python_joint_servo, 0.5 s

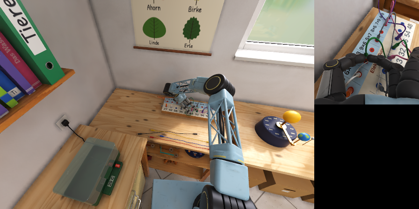R joints 13 74 43 74 83 -82 44, 903 -42 79, 19 -71 -68, -96 -26 0, 4, tips 0 -16 159, 30 124 157, 0 11 161, -30 126 155. Torso joints 561. Base. Camera 21 207 934, 70 4 -72, 5 -100 0
arm.servo_j([0.219, 1.296, 0.747, 1.292, 1.457, -1.430, 0.772])
arm.gripper.move(0.004)
arm.move_thumb(0.000, -0.016, 0.159)
arm.move_index(0.030, 0.124, 0.157)
arm.move_middle(0.000, 0.011, 0.161)
arm.move_ring(-0.030, 0.126, 0.155)
torso.move(0.561)
base.move(0.000, 0.000, 0.000)

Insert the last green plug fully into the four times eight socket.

arm.servo_j([0.203, 1.288, 0.752, 1.322, 1.467, -1.449, 0.806])
arm.gripper.move(0.000)
arm.move_thumb(0.000, 0.000, 0.149)
arm.move_index(0.030, 0.126, 0.157)
arm.move_middle(0.000, -0.014, 0.144)
